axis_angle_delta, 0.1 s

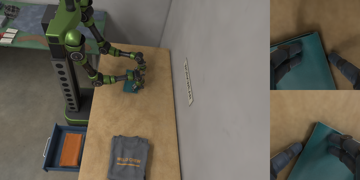R 576 -142 822, -16 -7 -98, -89 -42 17, 44, tips 0 -31 145, 12 30 146, -12 30 146. L 601 59 822, -15 10 -98, 84 -51 -18, 45, tips 0 32 145, 12 -30 147, -12 -30 146. Base. Camera 383 -1261 2432, 9 56 -82, 99 -1 10

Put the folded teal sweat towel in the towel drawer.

right position: -0.2 -0.1 -0.2; rotation: -0.34 0.87 -0.35 0.2; gripper: 3.5; thumb: 0.0 0.4 0.0; index: 0.0 -0.5 0.0; middle: 0.0 -0.5 0.0
left position: -0.1 0.0 0.0; gripper: 3.5; thumb: 0.0 -0.5 0.0; index: 0.0 0.5 0.0; middle: 0.0 0.5 0.0
